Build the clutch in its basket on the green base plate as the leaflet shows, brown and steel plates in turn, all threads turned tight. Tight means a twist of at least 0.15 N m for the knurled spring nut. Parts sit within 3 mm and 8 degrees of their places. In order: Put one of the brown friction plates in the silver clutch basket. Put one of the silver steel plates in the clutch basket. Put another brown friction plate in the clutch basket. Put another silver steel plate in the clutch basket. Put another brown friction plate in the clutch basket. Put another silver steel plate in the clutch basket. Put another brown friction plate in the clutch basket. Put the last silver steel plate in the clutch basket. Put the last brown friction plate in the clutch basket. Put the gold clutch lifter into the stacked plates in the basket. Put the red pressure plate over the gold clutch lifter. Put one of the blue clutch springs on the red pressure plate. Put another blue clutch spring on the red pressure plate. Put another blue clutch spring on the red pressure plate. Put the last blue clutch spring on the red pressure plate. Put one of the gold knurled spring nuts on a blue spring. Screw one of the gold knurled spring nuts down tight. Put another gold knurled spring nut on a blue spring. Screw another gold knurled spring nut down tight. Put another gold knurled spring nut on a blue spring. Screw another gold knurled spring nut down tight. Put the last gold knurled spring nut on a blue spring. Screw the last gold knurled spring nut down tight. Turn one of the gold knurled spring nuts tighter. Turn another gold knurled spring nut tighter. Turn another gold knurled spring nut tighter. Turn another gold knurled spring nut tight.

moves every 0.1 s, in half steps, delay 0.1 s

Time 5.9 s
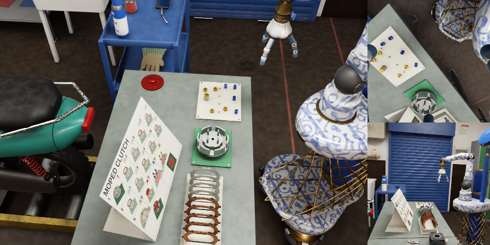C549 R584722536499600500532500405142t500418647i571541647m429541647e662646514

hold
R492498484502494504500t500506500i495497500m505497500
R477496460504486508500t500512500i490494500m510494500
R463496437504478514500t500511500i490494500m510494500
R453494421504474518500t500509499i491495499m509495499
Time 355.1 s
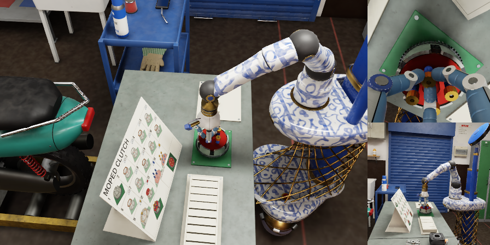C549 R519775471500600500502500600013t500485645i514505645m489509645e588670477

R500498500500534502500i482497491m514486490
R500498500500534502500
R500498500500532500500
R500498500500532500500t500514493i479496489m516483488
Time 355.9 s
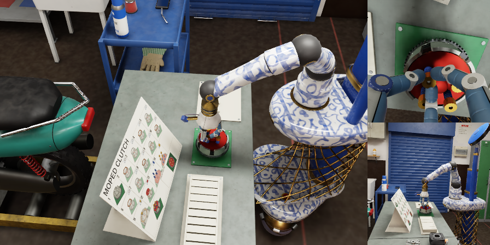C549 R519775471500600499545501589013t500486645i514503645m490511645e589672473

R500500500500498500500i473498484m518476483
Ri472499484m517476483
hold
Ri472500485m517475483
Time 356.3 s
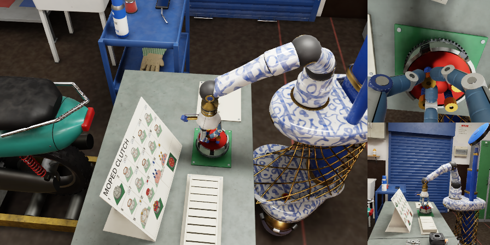C549 R519775471500600500546500589013t500486645i514503645m490511645e589672473

hold
Rt501513493i478497488m516482487
R500498500t500504498i493499497m505493497
R500496500t500499500i501500500m499500500
R500494500t500499500i501501500m499500500
R502490502500496500500t500499500i501501500m498500500
R514474512500474500500t500498500i501502500m498500500
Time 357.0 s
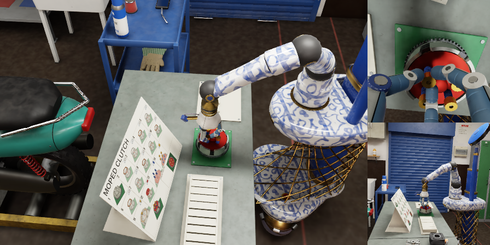C549 R519775471500600500546500589016t500484645i516503645m489512646e590672473

R526462522500446500500
R530470526500418500500t500499499
R528490524500400498500t500498500i501503500m497500500
R526500522500394498500t500498501i501504501m496499500
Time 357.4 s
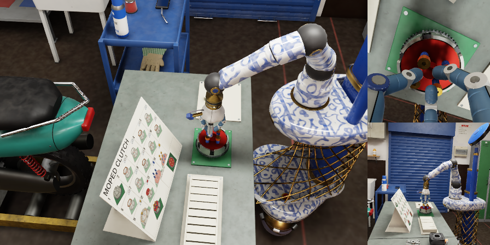C549 R523769475499600500511500599020t500482645i517505645m487512646e593665480

R526500522500392498500t500498501i502504501
R524502518500390498500i501503501m497499501
R516508514500390500500
R510514508500390500500t500499500
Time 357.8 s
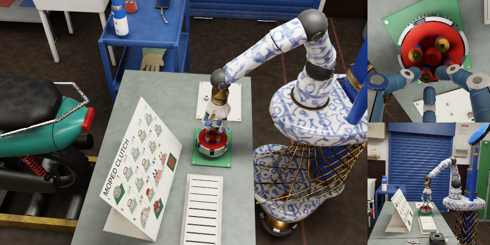C549 R528769479500600500446500584024t500480646i518509646m483511646e594659489

R506516504500394498500
R502518502500408498500i501501500
R502516502500430500500e488504508
R502510502498460500500e496502502
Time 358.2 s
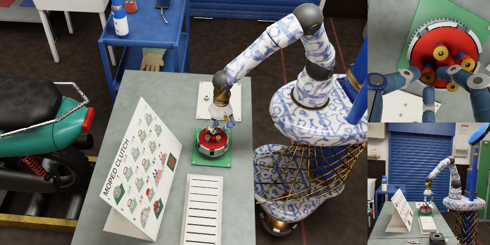C549 R530772480500600500402500521026t500479646i518510646m481511647e591658494

hold
R500500500500498500500
hold
Rt500502500i498499500m503498499
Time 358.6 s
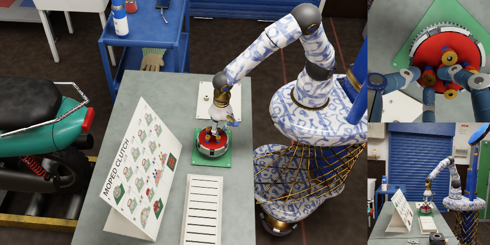C549 R530774481500600500400500495027t500479646i519511646m481511647e591658494

R500504500500504500500t500504500i496498500m505497499
R500506500500506498500m505497500
R500504500500506498500t500504500i496498500m504498500
R500500500500506500500t500504500i496498500m501500500
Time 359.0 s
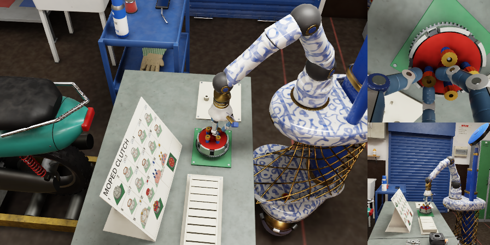C549 R530775481500600500400500498020t500482646i516509646m485509646e590659494

R502500500500512502500t500504498i494497497m506496496
R500500500500522500500t500508495i488493493m513492492
R500500500500540500500t500511494i484491490m517489489
R500498500502552500500t500512494i483492490m517489489
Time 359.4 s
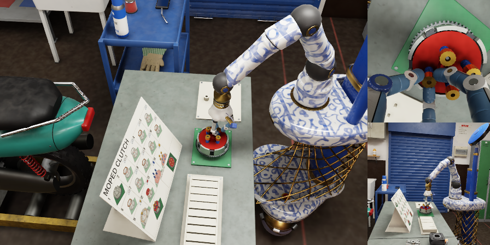C549 R530775481500600500400500507015t500485645i514507646m487508646e591659493

R502498500502550500500m516489490
R500498500500542500500i482495490
R500498500500536500500i480495489m515486489
R500498500500536500500t500513493i477494487m517484487
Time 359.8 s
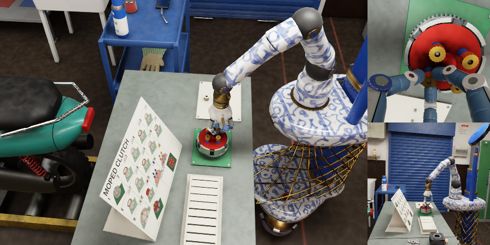C549 R530775481500600500409500541014t500486645i514505645m489510645e591660491

R500498500500536502500t500516491i475493485m519482485
R500498500500534502500i474493484m519481484
R500498500500526500500t500517490m518480484
R500498498500516500500i473494483m516479484
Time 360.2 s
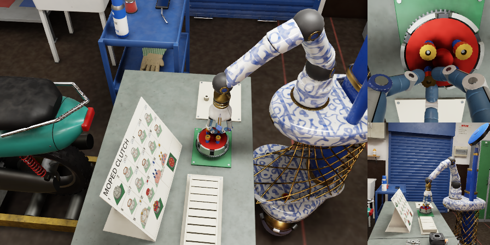C549 R530775481500600500420500560013t500485645i514505645m491511645e592660489

R500498498500512500500m515477485
R500500500500498500500
hold
Ri472496484m514475485
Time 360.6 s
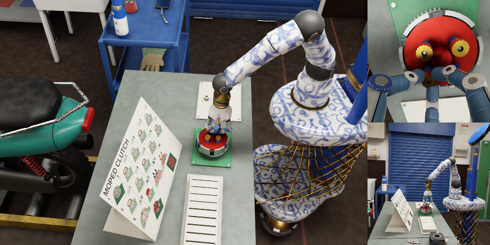C549 R530775481500600500426500567013t500486645i514504645m492511645e592660488

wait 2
R500498500t500512494i480495489m514484489
R500496500t500504499i494499498m503494498
R500494500t500499500i501500500m499500500
R500490500i501500500m499500500
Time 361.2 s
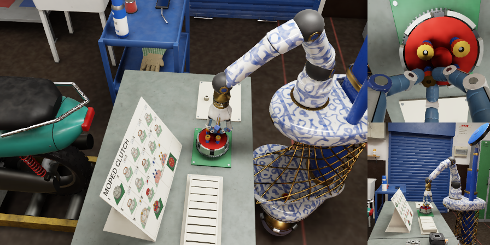C549 R530775481500600500425500566015t500484646i515505646m491512645e592660489

R502468500t500499499i501501499m498500499
R504442500t500498499i501501499m498500499
R510420500t500493500i505504500m492503500
R518410498t500487501i510508501m486505501
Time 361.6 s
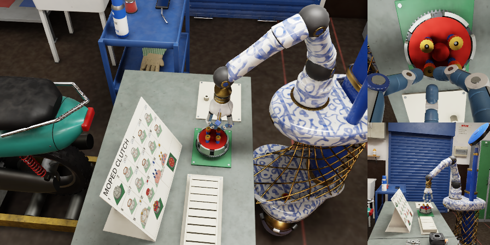C549 R531766481500600500425500566019t500482645i516506645m489512645e595657491

R524408498t500483502i514510502m482506502
R528412498t500481501i516511501m481507501
R524430498i513508501m486506501
R516450498i508505500
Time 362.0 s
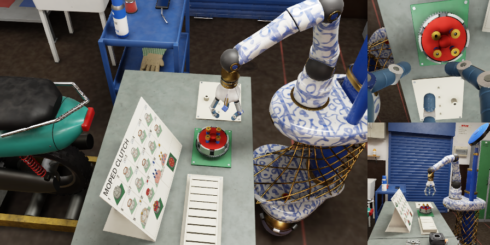C549 R536748480499600499425500566059t500461647i532518647m469519646e606650499

R508474498
Rm498500500
R500498500
hold
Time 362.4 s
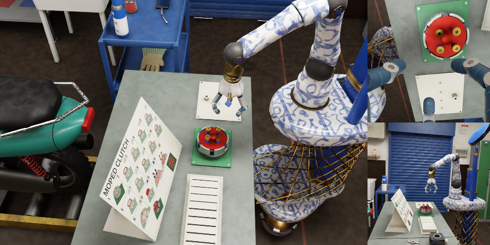C549 R538743480500600500425500566069t500457646i537521647m464522647e610649503

hold
hold
hold
hold
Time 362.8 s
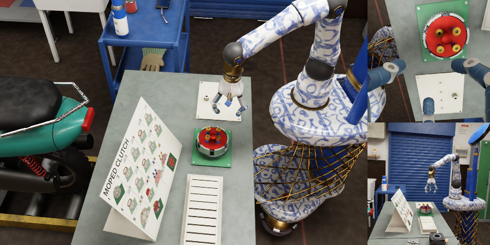C549 R538743480500600500425500566070t500457646i537521647m463521647e609649503

hold
hold
hold
hold
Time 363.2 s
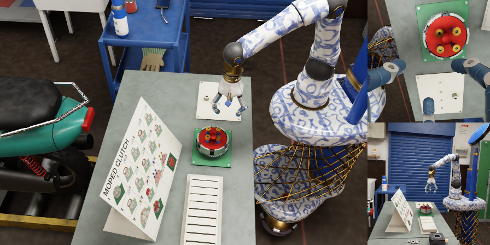C549 R538743480500600500425500566070t500457646i537521647m463521647e609649503

done
